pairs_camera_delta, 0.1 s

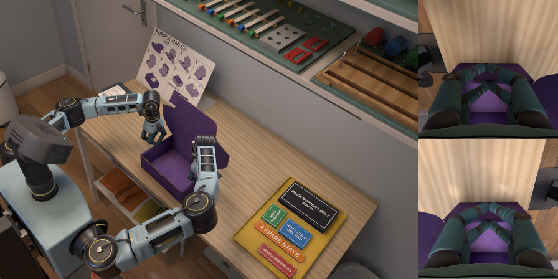R -34 161 1427, -8 66 74, -70 49 -52, 0, tips 18 -5 130, 19 8 130, -19 8 129, -19 -5 129. L -234 6 1551, -6 69 72, 70 -48 52, 0, tips 19 4 130, 19 -11 130, -19 -4 128, -19 7 128. Base. Camera 2031, 8 -68 -73

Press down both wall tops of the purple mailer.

R: position x=+5 y=-16 z=-14 rotation rx=-1.1 ry=-0.2 rz=-0.3 thumb thumb_x=+0 thumb_y=+2 thumb_z=-1 index index_x=+0 index_y=-4 index_z=-1 middle middle_x=+0 middle_y=-2 middle_z=+0 ring ring_x=+0 ring_y=+4 ring_z=+0 | L: position x=+3 y=-16 z=-13 rotation rx=+0.1 ry=-1.0 rz=+0.7 thumb thumb_x=+0 thumb_y=-13 thumb_z=-8 index index_x=+0 index_y=+21 index_z=-12 middle middle_x=+0 middle_y=+17 middle_z=-11 ring ring_x=+0 ring_y=-18 ring_z=-10 | base forward=+0 left=+0 turn_left=+0.0
